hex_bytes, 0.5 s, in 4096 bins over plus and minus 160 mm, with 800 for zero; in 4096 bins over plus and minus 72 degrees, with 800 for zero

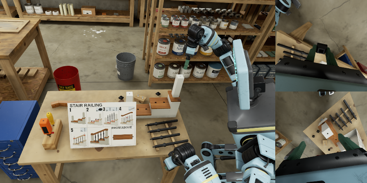R 359 599 989, 0 100 1, -33 0 -95, 110. L 231 898 441, -8 98 18, -90 0 -44, 31. Base. Camera 1058, 4 66 75, 100 -7 0

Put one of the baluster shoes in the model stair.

800800800800800800000800800800800800800FFF95744089B
